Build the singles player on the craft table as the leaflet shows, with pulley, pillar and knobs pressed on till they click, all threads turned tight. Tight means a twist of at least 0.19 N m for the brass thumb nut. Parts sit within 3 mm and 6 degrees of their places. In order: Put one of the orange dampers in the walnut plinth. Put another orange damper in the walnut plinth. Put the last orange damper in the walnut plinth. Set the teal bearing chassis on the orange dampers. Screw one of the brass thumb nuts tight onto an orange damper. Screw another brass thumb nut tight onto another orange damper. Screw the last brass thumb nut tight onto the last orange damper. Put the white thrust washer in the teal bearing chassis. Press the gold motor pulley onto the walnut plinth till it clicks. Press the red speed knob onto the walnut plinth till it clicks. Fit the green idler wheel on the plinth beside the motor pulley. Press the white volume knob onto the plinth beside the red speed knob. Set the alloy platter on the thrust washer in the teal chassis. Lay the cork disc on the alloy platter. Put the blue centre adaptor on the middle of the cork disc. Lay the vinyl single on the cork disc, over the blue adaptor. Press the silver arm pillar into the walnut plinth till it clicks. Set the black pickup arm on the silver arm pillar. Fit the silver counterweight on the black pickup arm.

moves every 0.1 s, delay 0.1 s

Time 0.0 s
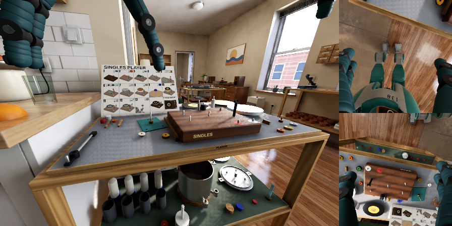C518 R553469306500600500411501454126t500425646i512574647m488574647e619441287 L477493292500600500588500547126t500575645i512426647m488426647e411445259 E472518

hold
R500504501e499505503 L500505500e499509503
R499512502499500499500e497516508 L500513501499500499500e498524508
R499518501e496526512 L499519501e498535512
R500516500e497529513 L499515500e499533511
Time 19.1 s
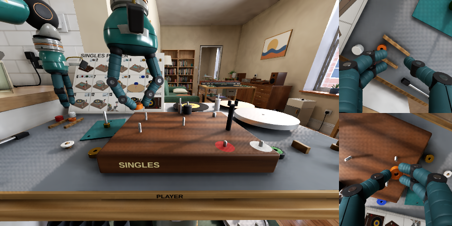C519 R483512311500600500407500463011t500485645i512513646m488514647e557456302 L412521343500600500553500415027t500523646i512479646m488479646e379461276 E500519

L494513512500532500500
L494513511501531500500
L494512510501527500500
L496507506500516500500
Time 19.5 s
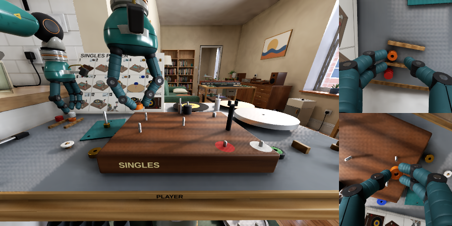C519 R483512311500600500407500463011t500485645i512513646m488514647e557456302 L409527348500600500509500400027t500523646i512479646m488479646e381463279 E500519

L499502502500506500500
hold
hold
R502508496500500501500 L498506500
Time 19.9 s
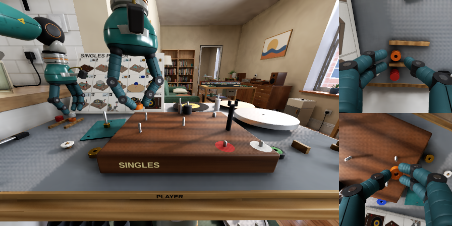C519 R483512311500600500407500463011t500485645i512513646m488514647e557456302 L408528349500600500499500400027t500523646i512479646m488479646e382465280 E500519

R503515492499500502500 L496512500
R503516494499500503500 L497514500
R501513497 L498512500
R500510499499500501500 L499510500
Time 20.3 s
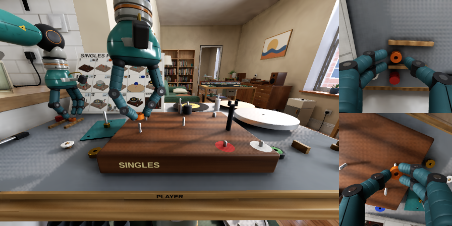C519 R484518309497600499407497462011t500485645i512513646m488514647e559459303 L407533349500600500499500400027t500523646i512479646m488479646e382466279 E500519

R500508499 L500508500
R500505500
hold
L500500500
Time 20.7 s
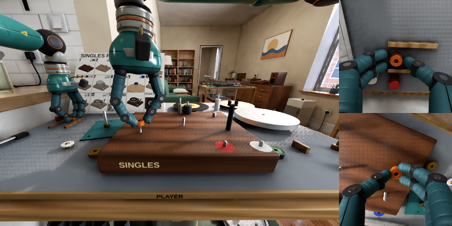C519 R484521308496600498407496462011t500485645i512513646m488514647e560462303 L407535349500600500499500400027t500523646i512479646m488479646e382468280 E500519

hold
R500501500
R500506500 L500500503
R500510500e500502500 L500499506
R500511500 L500499508
R500508500t500505498i500496499 L500500508
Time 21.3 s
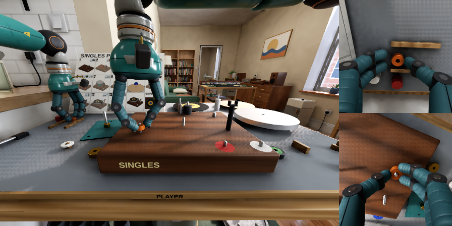C519 R484524308496600498407496462011t500485645i512513646m488514647e560462303 L407535351500600500500500400027t500523646i512479646m488479646e383468280 E500519

R500505500 L500499504
L500497499
Rt500506498m500494498 L500493498
L500490499
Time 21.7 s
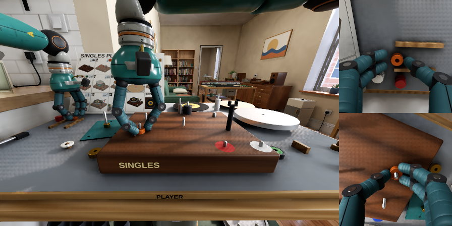C519 R484525308496600499407496462011t500484646i512512647m488513647e559463303 L407534352500600500499500400027t500523646i512479646m488479646e384468282 E500519

L500487500
L500487500
L500491500
hold
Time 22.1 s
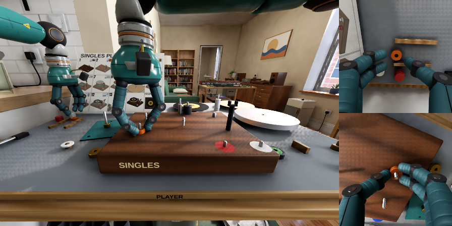C519 R484525308496600499407496462011t500484646i512513647m488513647e559463303 L407529352500600500500500400027t500523646i512479646m488479646e384466281 E500519

hold
hold
L500497499502500500500
L500494499503500500500
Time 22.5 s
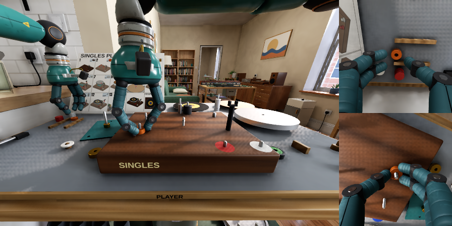C519 R484525308496600498407496462011t500484646i512513647m488513647e559463303 L407529352500600500500500400027t500523646i512479646m488479646e384466281 E500519

L500495499
hold
Rt500505498i500497499m500495498
hold
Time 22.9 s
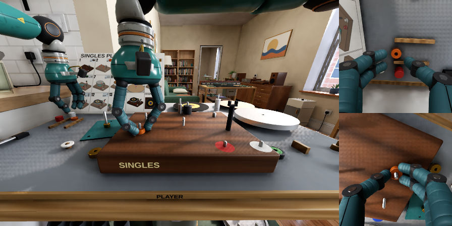C519 R484525308496600499407496462011t500484646i512513647m488513647e559463303 L407527352500600503499503400027t500523646i512479646m488479646e382465280 E500519

L499501500
L499508500
L499516500
L499518499
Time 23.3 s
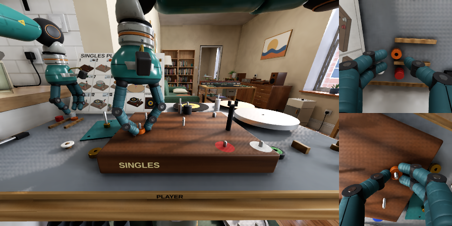C519 R484525308496600499407496462011t500484645i512513647m488513647e559463303 L407531352500600502500502400027t500523646i512479646m488479646e382466280 E500519

L499515500
L500511500
L500509500
hold
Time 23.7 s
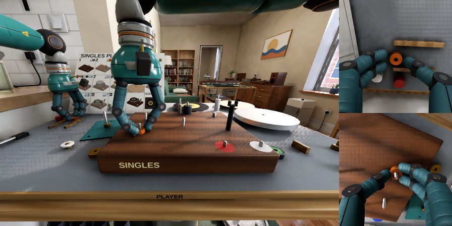C519 R484525308496600499407496462011t500484645i512513647m488513647e559463303 L407535352500600502500502400027t500523646i512479646m488479646e382468280 E500519

hold
L500501500
hold
Lt500496500i500503500m500503500
L501501500t500495500i500504500m500504500
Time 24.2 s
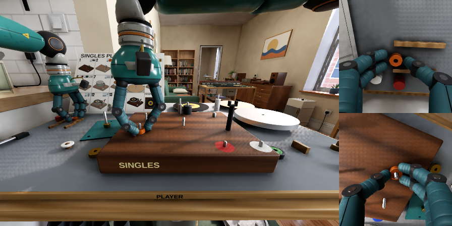C519 R484525308496600499407496462011t500484645i512513647m488513647e559463303 L407536352500600502500502400027t500522646i512479646m488479646e383469280 E500519

L501500500501501500500t500495500
Lt500494499i500504500m500504500
L500501501500499500500t500494499i500504500m500504500
Lt500495500i500504501m500504501
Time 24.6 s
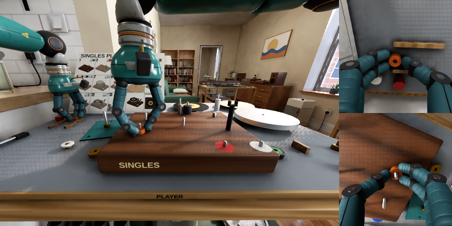C519 R484525308496600498407496462011t500484645i512513647m488513647e559463303 L407536352500600503499503400017t500517645i512483646m488483646e382468280 E500519

Lt500495500i500504500m500504500
Lt500501500i500505500m500499500
Lt500497499i500502499m500502499
Rt500504499i500498499m500496499 L501499500t500494497i500503498m500505498
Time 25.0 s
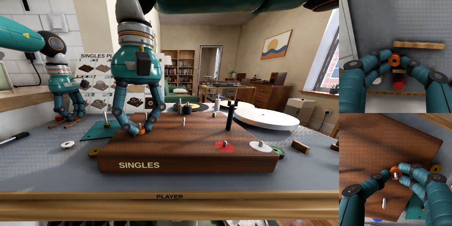C519 R484525308496600499407496462011t500484645i512513647m488513647e559463303 L407536352500600503500503400014t500516646i512486647m488484647e383469280 E500519

Rt500501500i500499500m500499500 L503490499t500490497i500505498m500507498
Rt500499500i500501500m500501500 L508481497t500491497
R500499500t500498500i500502500m500502500 L521477492
R500498500t500497500i500504500m500503500 L534478486t500493497i500506498
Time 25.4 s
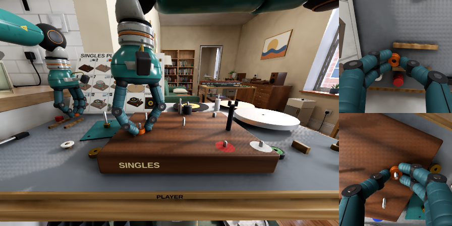C519 R484525308496600499407496462014t500483646i512513647m488514647e560463303 L410531351500600503500503400011t500514645i512486647m488485647e382467280 E500519

R501497500t500496500i500505500m500504500 L542481483
R501494500t500495500i500507500m500506500 L546485481499500500500
R501489500t500497500 L547487481
R502482501500499500500 L546487481499500500500e512494511
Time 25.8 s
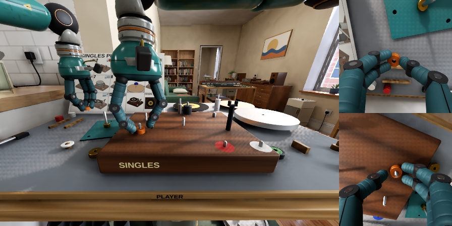C519 R484522308496600499407496462025t500478646i512520647m488520647e560462303 L431522342500600503500503400011t500514645i512486647m488485647e385463282 E500519

R511473504500496500500 L547487481e515493513
R522467507501491500500 L547488481499500500500e518494514
R534472511501483500500 L547488481
R543482514500477500500 L547488481499500500500
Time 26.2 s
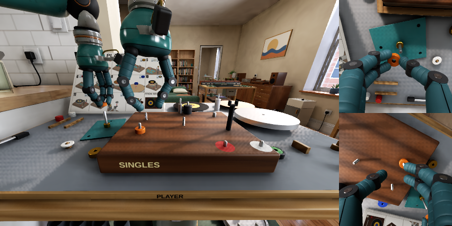C519 R490511311496600499412496453026t500478646i512521647m488521647e564457302 L449518335500600502500502400011t500514645i512486647m488485647e390461286 E500519

R548493516499474499500 L547489482
R548496517500473499500 L545488483499500500500
R548500516500472500500 L541491483
R549500516500472500500 L536494485499500499500
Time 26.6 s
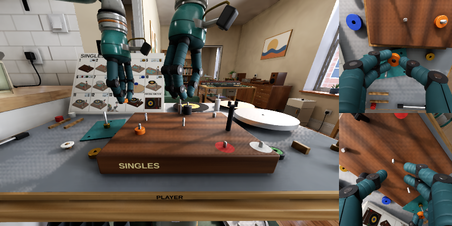C519 R514508318497600497440496420026t500478646i512521647m488521647e585456297 L470512326500600501500501400011t500514645i512486647m488485647e403460294 E500519

R549501516501473500500 L528499489
R548501517501473500500 L519502493
R548503517501472499500 L509503497
R547507516500472499500
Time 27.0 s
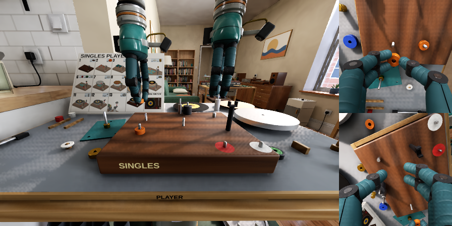C519 R533508324499600497471497404027t500478646i512521647m488521647e597457291 L479512323500600500500500400011t500514645i512486647m488485647e409460297 E500519

R544515515500473500500
R539523514501474500500e520507486 L500500500
R529530510501476500500e515509489
R517532506501480500500
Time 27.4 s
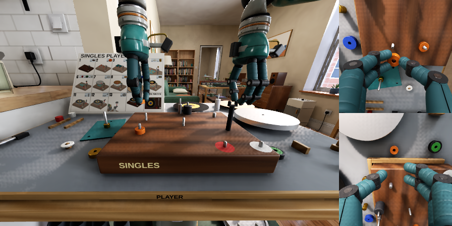C519 R551516329500600497510497401026t500478646i512521647m488521647e607460285 L479513323500600500500500400011t500514645i512486647m488485647e409460297 E500519

R507528503501488500500
R502522501500495500500
R500512500
R500504500
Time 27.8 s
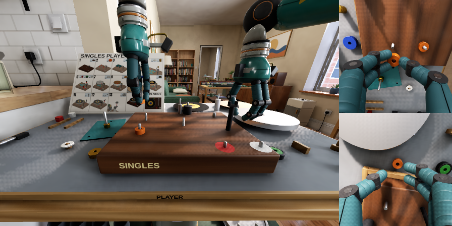C519 R555527330501600497526497403027t500478646i512521647m488521647e610465283 L479513323501600500500500400011t500514645i512486647m488485647e409460297 E500519

hold
hold
hold
R501508499 L504508502501500500500
R502516498 L508515503502500500500
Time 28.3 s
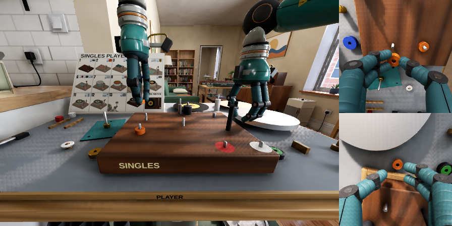C519 R555528330501600497526497403027t500478646i512521647m488521647e610465283 L479513323501600501500501400011t500514645i512486647m488485647e409460297 E500519

R502518498 L507516502502500500500
R501515499 L503513501502500499500t500494498m500507498
R500512500 L500511500
R499509500 L499508500
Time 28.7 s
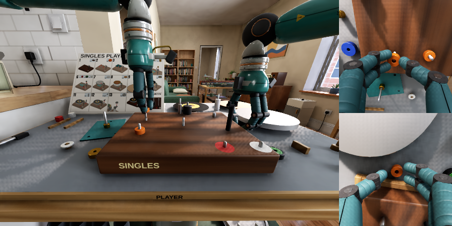C519 R556535330501600497526497403027t500478646i512521647m488521647e610469283 L482520324501600503500503400011t500514645i512486647m488486647e410464298 E500519

R500505500 L500504500
L501502500
hold
hold
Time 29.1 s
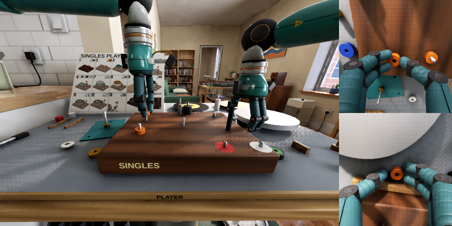C519 R556537330501600497526497403026t500478646i512521647m488521647e610469283 L482521324501600503500503400011t500515646i512486647m488486647e410465298 E500519

R500501500 L500506500
L500511500e500502500
L499511500
R500501500 L500508500
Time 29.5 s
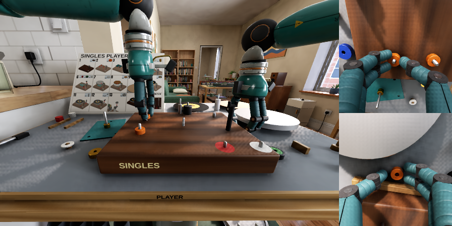C519 R556537330501600497526497403026t500478646i512521647m488521647e610469283 L482524324501600503500503400011t500515646i512486647m488486647e410465298 E500519

L500505500
hold
Rt500499499
hold
Rt500505500i500496500m500495500
R500500500500501500500t500504501i500495500m500494500
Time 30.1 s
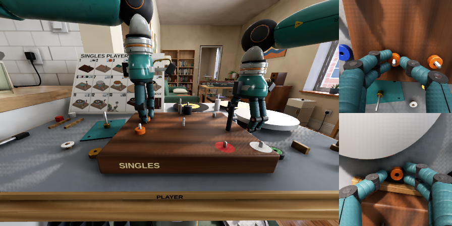C519 R556537330501600497526497403027t500477645i512521647m488521647e610469283 L482525324501600503500503400011t500514645i512486647m488486647e410466298 E500519

Ri500495500m500494500
R500500500500501500500t500506500i500495500m500494500
Rt500507500i500495500m500494500
Rt500507499i500495500m500494500
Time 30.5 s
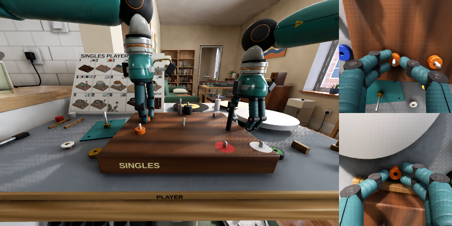C519 R555537330501600498524498403014t500483646i512515647m488514647e610469283 L482525324501600503500503400011t500514645i512486647m488486647e410466298 E500519

Rt500502499i500498500m500497499
Rt500505498i500497499m500497499
Rt500508496i500495497m500495497 Lt500495498i500505498
Rt500510496i500494497m500494497 Lt500498499i500502499m500503499
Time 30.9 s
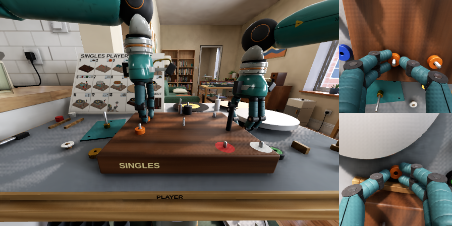C519 R555537330501600498524498403012t500483646i512514647m488512647e610469283 L482525324501600503500503400011t500514645i512486647m488486647e410466298 E500519

Lt500501500i500499500m500499500
Rm500494498 L500500500t500502500i500498500m500498500
R500499500 Lt500503500i500497500m500497500
R500491500 L500498500t500504500i500496500m500496500
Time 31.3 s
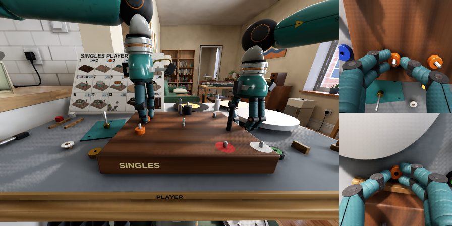C519 R556537330501600498524497403011t500484645i512514646m488512647e610469283 L482525324501600503500503400015t500516645i512485647m488484647e410466298 E500519

R500480500 L499495500t500507500i500494500m500494500
R496468499 L496492501
R491461497 L492491503500498500500t500503500m500497500
R481460494 L490493504500488500500m500499500
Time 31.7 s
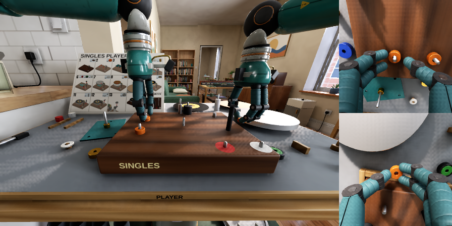C519 R554526329501600498524498403011t500485645i512514646m488512647e610466283 L481523324501600503500503400027t500523645i512479647m488479647e410465298 E500519

R471465491 L489497504500476500500
R463472489e479486515 L489499504499469500500
R457480487501499500500 L489499504499467500500
R454486486 L490499504500467501500
